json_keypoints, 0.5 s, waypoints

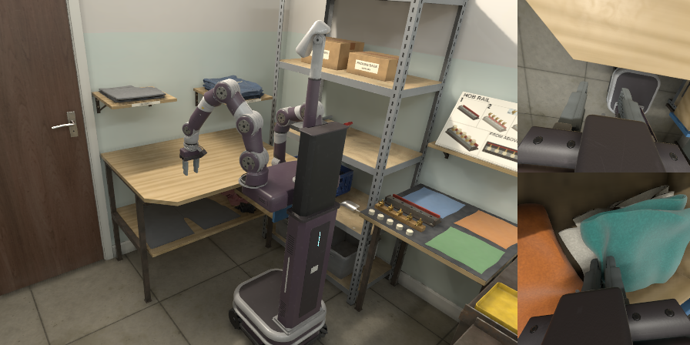R 271 -257 715, -3 -43 -90, 1 -90 43, 9. L 371 330 950, 5 0 -100, 0 -100 0, 45. Base. Camera -1087 1119 1744, 69 -58 -43, -62 -78 6
{"right": {"points": [274.8, -205.1, 823.4, 270.9, -243.5, 708.8, 271.1, -270.0, 721.5]}, "left": {"points": [364.2, 330.0, 1070.0, 370.9, 297.5, 950.2, 370.7, 362.3, 950.2]}, "base": [0.0, 0.0, 0.000]}

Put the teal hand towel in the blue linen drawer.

{"right": {"points": [274.7, -197.3, 823.2, 270.5, -227.5, 705.0, 270.9, -267.8, 723.6]}, "left": {"points": [364.4, 330.1, 1070.0, 371.1, 297.5, 950.2, 370.9, 362.3, 950.1]}, "base": [-0.1, 0.1, 0.000]}
